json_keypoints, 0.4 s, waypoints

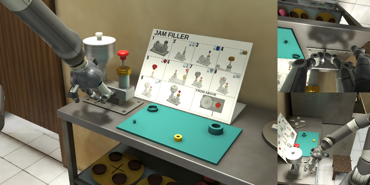R 491 24 73, 40 31 -86, -62 79 0, 0, tips 0 -12 175, 30 94 176, 0 11 177, -30 95 176. Base. Camera 261 -991 562, 32 85 -41, 93 -36 -1
{"arm": {"points": [443.7, -13.7, 176.1, 497.7, 15.8, 72.5, 485.2, 31.6, 72.5], "thumb": [0.0, -12.1, 175.1], "index": [30.3, 94.4, 176.1], "middle": [0.0, 11.3, 177.3], "ring": [-30.3, 94.6, 176.3]}, "base": [0.0, 0.0, 0.000]}

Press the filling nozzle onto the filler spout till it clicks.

{"arm": {"points": [446.0, -11.1, 174.6, 500.1, 18.5, 71.2, 487.7, 34.2, 71.1], "thumb": [0.0, 7.7, 164.9], "index": [30.3, 94.3, 176.1], "middle": [0.0, -21.6, 159.3], "ring": [-30.3, 94.5, 176.4]}}
